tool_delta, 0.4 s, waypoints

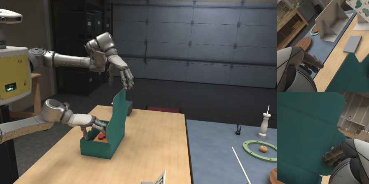R -176 477 872, 44 87 21, 89 -39 -22, 103, tips 9 -9 134, 25 111 135, 6 111 135, -12 111 131. L -90 264 987, 0 100 0, -77 0 64, 104, tips 9 10 133, 25 -112 135, 7 -112 135, -11 -113 131. Base. Camera 601, 1 29 96, 100 -4 0

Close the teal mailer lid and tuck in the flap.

R498498509501499500499t500500500m500500500r500500500 L500500500t500500500i500500500m500500500r500500500 B501499500
